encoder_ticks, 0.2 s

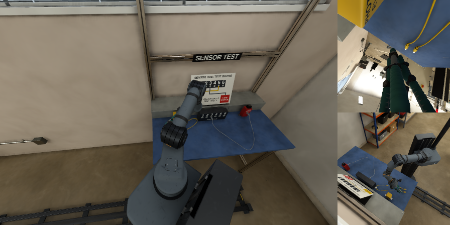R joints 59 22 66 97 29 65 -81, 358 -366 99, 53 48 -70, -63 -33 -70, 20. Torso joints 918. Base. Camera -12 105 892, 42 -54 -73, -79 -61 0
2715,2301,2803,3152,2373,2793,1128,20,918,0,0,2048

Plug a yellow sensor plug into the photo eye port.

2740,2239,2857,3044,2266,2856,1083,20,918,0,0,2048
